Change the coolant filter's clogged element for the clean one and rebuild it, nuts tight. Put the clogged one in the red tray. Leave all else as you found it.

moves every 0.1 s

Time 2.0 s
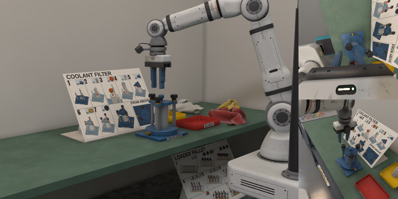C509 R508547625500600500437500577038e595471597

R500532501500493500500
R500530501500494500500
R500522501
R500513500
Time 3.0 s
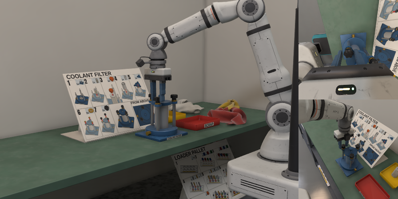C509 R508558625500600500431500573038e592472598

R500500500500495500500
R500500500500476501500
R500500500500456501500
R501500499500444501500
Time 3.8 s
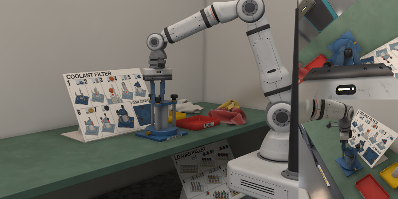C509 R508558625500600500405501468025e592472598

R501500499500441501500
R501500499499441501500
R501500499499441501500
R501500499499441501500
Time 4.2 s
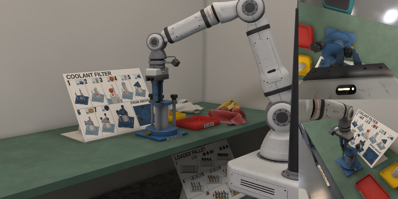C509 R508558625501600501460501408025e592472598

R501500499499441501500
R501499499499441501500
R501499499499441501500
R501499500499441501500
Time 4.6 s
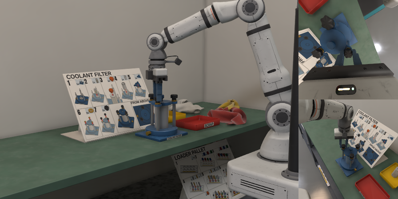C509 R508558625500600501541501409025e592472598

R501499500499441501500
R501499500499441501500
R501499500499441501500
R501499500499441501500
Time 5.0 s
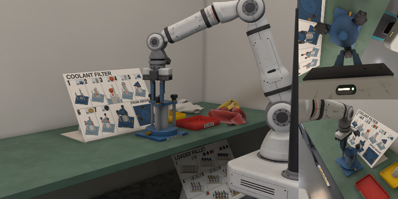C509 R508558625500600500595500469025e592472598

R501499500499441501500
R501499500499441501500
R501499500499442501500
R501499500499442501500
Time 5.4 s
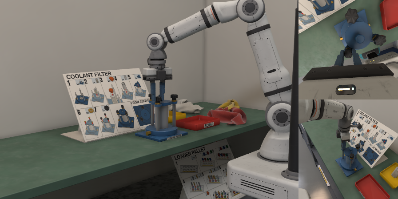C509 R508558625500600501587499549025e592472598

R501499500499445501500
R501499500499464501500
R501499500499485501500
hold
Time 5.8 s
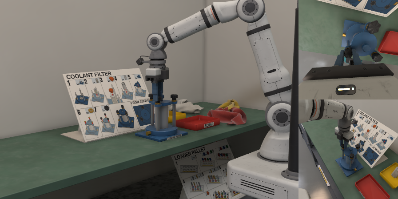C509 R508558625500600501550499586025e592472598

hold
R501500500499501500511
R501500500499506500500
R501500500499526500500
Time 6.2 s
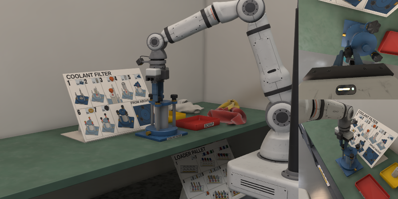C509 R508558625501600500552499585034e592472598

R500499500500547500500
R500499499500559500500
R500499499500561500500
R500500500500562500500
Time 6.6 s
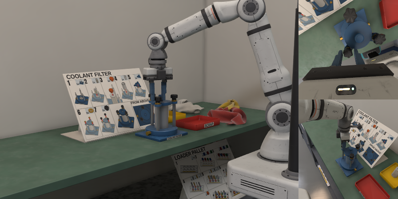C509 R508558625500600500596500528036e593472598

R500500500500562499500
R500500500500562499500
R500500500500562499500
R500500500500562500500
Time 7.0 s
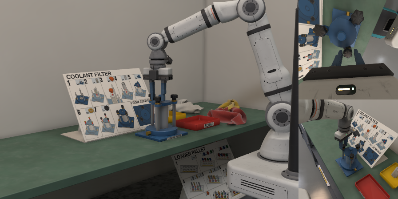C509 R508558625500600500583500444036e593472598

R500500500500561500500
R500500500500561500500
R500500500500562499500
R500500500500562499500
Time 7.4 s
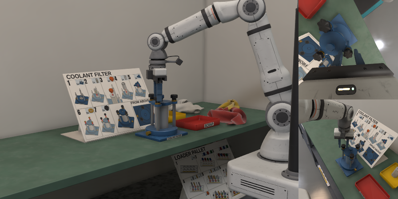C509 R508558625500600500511500401036e593472598

R500500500500562499500
R500499500500562500500
R500499500500562500500
R500500500500561500500
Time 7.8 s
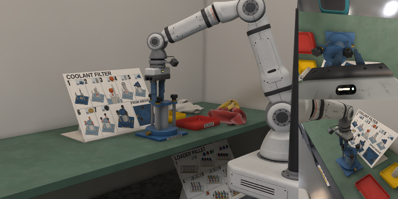C509 R508558625500600500431500428036e593472598

R500500500499561500500
R500500500499562500500
R500499500500562499500
R500500500500562499500
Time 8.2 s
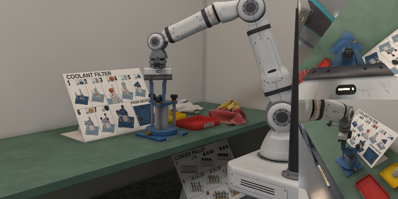C509 R508558625500600500400500507036e593472598

R500500500500561499500
R501500500500562500500
R500500500500558500500
R500500500500538500500
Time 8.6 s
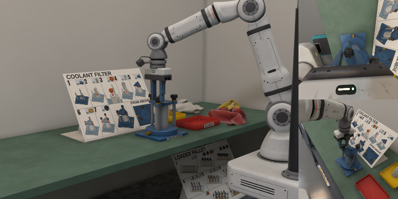C509 R508558625500600500439500580036e593472598

hold
hold
hold
R500500500500499500484
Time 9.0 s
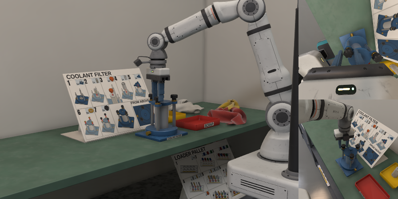C509 R508558625500600500450500587036e593472598

R500500500500495500500
R500500500500475500500
R500499499500453500500
R500499499500441500500
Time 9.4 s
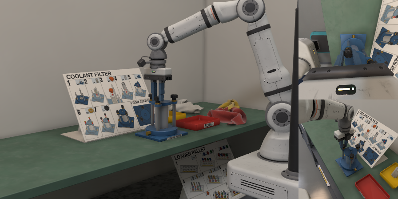C509 R508558625500600500418500558025e592472598

R500499499500439501500
R501499499500438501500
R501499499500438501500
R501499499500438501500
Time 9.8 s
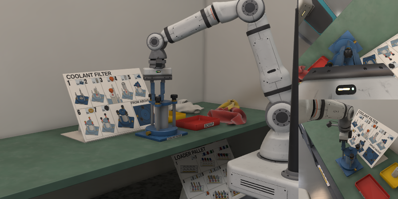C509 R508558625500600500403500475025e592472598

R501499499500438501500
R501499499500438501500
R501499499499438501500
R501499499499438501500
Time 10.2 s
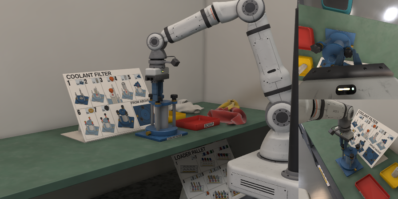C509 R508558625500600500457500410025e592472598

R501499499499439501500
R501499499499439501500
R501499499500438501500
R501499500500438501500
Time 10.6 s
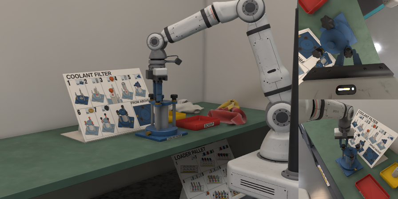C509 R508558625500600500541500409025e592472598

R501499500500438501500
R501499500500438501500
R501499500500438501500
R501499500500438501500
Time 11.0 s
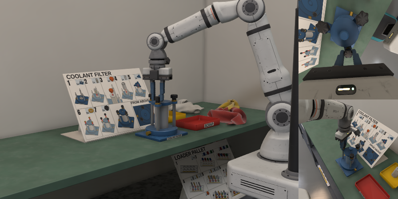C509 R508558625500600500596500473025e592472598

R501499500500439501500
R501499500500439501500
R501499500500438501500
R501499500499438501500
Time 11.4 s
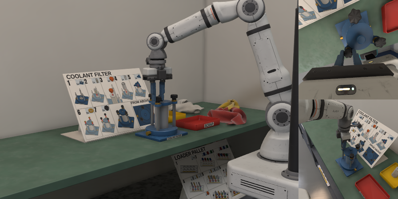C509 R508558625501600501583499556025e592472598

R501499500499442501500
R500499500499462501500
hold
hold
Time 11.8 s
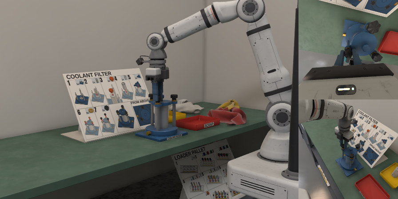C509 R508558625501600500551499586025e592472598

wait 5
R500498500500500501511
R500498500500505501500
R500498500499525500500
R501499500499547500500
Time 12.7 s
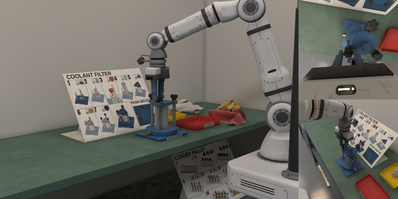C509 R508557625500600500562500579036e593472598

R500501500500559499500
R500500500500561499500
R500500500500562499500
R501500500500562500500
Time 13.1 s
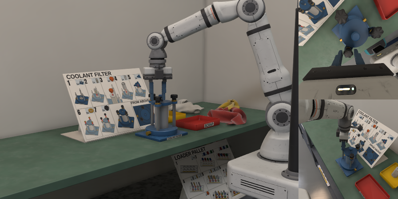C509 R508558625500600500600500506036e592472598

R501500500500562500500
R500500499500561499500
R500500500500561499500
R500500500500562499500
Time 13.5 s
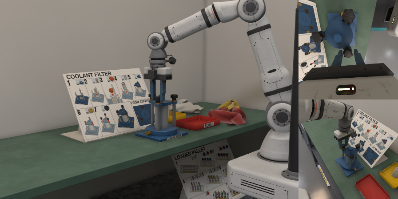C509 R508558625500600500569500428036e593472598

R500499500500562499500
R500500500500562499500
R500500500500562499500
R500500500500562500500
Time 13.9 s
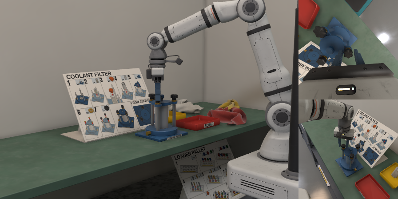C509 R508558625500600500489500401036e593472598

R500499500500561500500
R500500500500561499500
R500500500500562499500
R500500500500562500500
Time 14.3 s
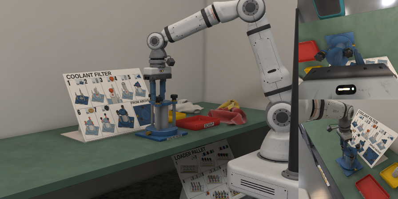C509 R508558625500600500417500444036e592472598

R500500500500562500500
R501499500500562500500
R500500500500562499500
R500500500500561499500
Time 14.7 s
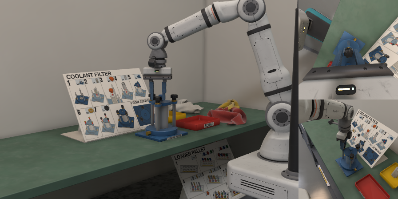C509 R508558625500600500404500528036e593472598

R500500500500561500500
R500500500500558500500
R500499500500538500500
R500500500
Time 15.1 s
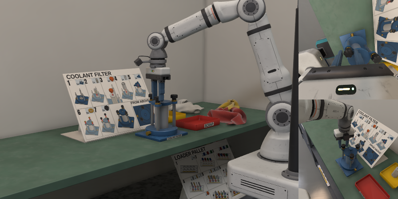C509 R508558625500600500449500586036e593472598

R500500500500502500500
R500500499500500500500
hold
R500500500
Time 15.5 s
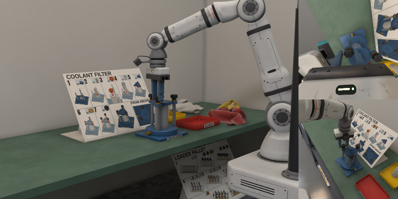C509 R508558625500600500451500587036e593472598

hold
hold
R500500500500499500484
R500500500500495500500
R500500500500475500500
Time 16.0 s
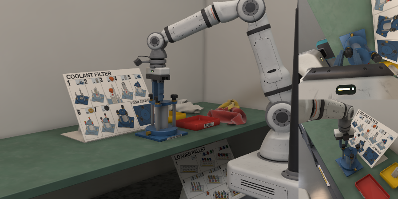C509 R508558625500600500446500584026e593472598

R500499500500453501500
R501499499500441501500
R501499499500439501500
R501499499500438500500
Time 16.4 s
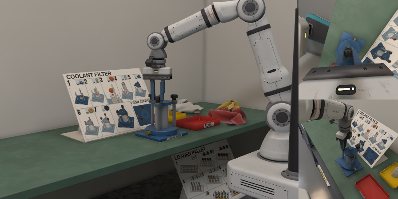C509 R508558625500600500402500518025e593472598

R501499499500438501500
R501499499500438501500
R501499499500438501500
R501499499500438501500
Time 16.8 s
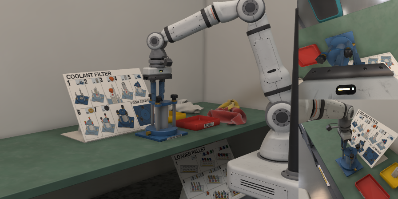C509 R508558625500600500423500436025e593472598

R501499499500439501500
R501499499500439500500
R501499499500438500500
R501499499499438501500
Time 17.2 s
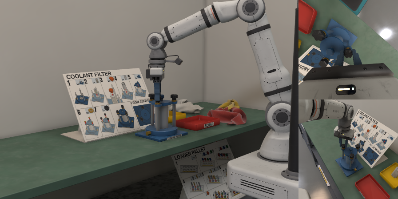C509 R508558625500600500499500400025e593472598

R501499500499438501500
R501499500500438501500
R501499500500438501500
R501499500500438501500
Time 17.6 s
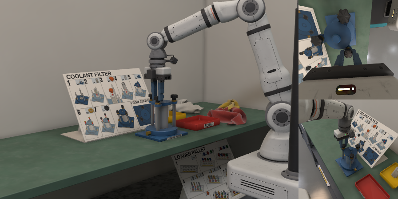C509 R508558625500600500576500435025e593472598

R501499500500438501500
R501499500500438501500
R501499500500439501500
R501499500500439501500
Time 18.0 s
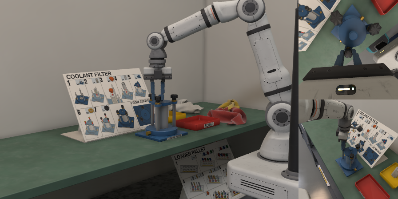C509 R508557625500600500599500516025e593472598

R501499500500438501500
R501499500500438501500
R501499500499442501500
R501499500499462501500
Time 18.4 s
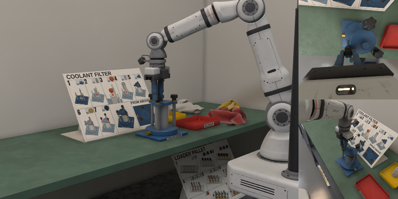C509 R508557625501600500555499583025e592472598

hold
hold
hold
R501499500500501500511
R501499500500505500500
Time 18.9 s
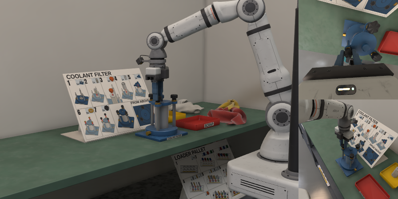C509 R508557625501600500551499586026e592472598

R501499500500525500500
R500499500500547500500
R499500500500559500500
R500500500500562500500
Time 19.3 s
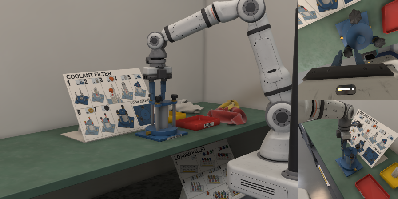C509 R508557625500600500592500538036e593472598

R501500500500562500500
R500500500500562500500
R500500500500562499500
R500500500500562499500
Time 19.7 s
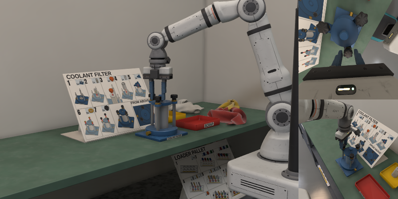C509 R508557625500600500588500453036e593472598

R500500500500562499500
R500500499500561500500
R500500500500561500500
R500499500500562500500
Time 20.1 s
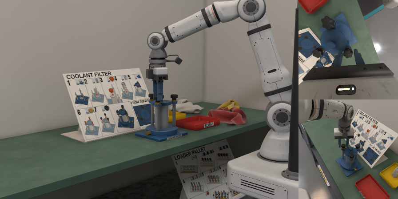C509 R508557625500600500522500402036e593472598

R500499500499562499500
R500500500499562499500
R500500500500562499500
R500500500500562499500
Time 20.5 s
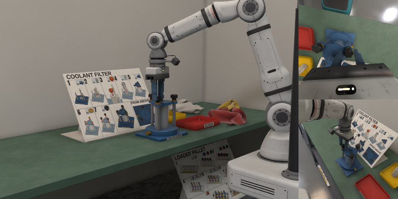C509 R508557625500600500439500421036e593472598

R500500500500561500500
R500500500500561500500
R501500500500562499500
R500500500500562499500
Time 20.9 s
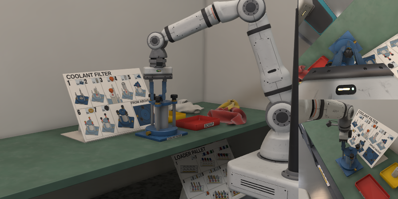C509 R508557625500600500400500496036e593472598

R500500500500562499500
R500499500500561500500
R500499500500561500500
R500500500500558500500
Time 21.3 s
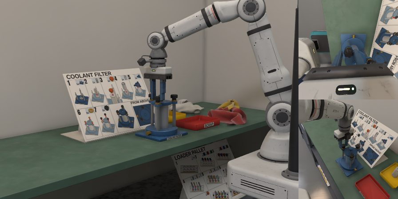C509 R508557625500600500432500573036e593472598

R500500500500538499500
hold
R500500500500503500500
hold
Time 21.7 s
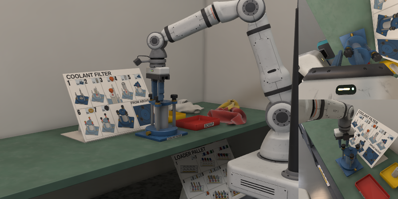C509 R508557625500600500451500587036e593472598

hold
R500499500500499500484
R500500500500494500500
R500500500500475500500
R500500500500453501500
